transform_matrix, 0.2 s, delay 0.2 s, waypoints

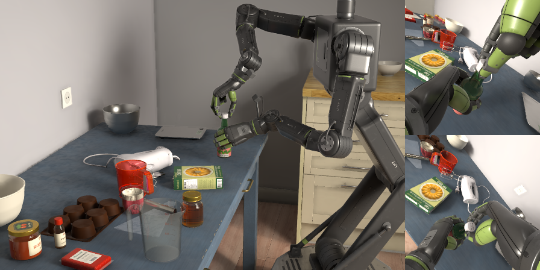R 455 -20 201, -1 0 -100, 100 9 -1, 19, tips 16 28 124, 24 62 126, 6 61 125, -10 43 56, -22 42 51. L 467 -33 107, 53 -68 -50, -79 -62 0, 32, tips 15 -19 124, 23 -63 125, 4 -70 125, -12 -74 121, -27 -71 109. Camera 588 2037 753, -2 -96 -29, -100 3 -1
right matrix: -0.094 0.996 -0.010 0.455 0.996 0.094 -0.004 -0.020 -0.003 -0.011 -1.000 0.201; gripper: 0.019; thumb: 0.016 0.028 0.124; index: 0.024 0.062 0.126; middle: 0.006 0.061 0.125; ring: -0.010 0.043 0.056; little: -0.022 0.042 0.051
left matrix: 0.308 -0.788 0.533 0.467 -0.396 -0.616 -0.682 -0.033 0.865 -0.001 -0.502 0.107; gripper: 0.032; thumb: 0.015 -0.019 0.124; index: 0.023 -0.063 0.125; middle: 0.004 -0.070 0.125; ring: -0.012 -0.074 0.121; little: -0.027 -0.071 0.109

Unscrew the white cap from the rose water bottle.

right matrix: -0.764 0.645 -0.022 0.453 0.646 0.764 -0.004 -0.020 0.015 -0.017 -1.000 0.201; gripper: 0.004; thumb: 0.018 0.058 0.112; index: 0.021 0.044 0.119; middle: 0.006 0.048 0.119; ring: -0.011 0.043 0.056; little: -0.021 0.041 0.051
left matrix: 0.308 -0.788 0.533 0.467 -0.404 -0.616 -0.677 -0.033 0.861 -0.007 -0.508 0.109; gripper: 0.018; thumb: 0.018 -0.060 0.109; index: 0.021 -0.043 0.118; middle: 0.005 -0.057 0.121; ring: -0.012 -0.068 0.120; little: -0.025 -0.067 0.109
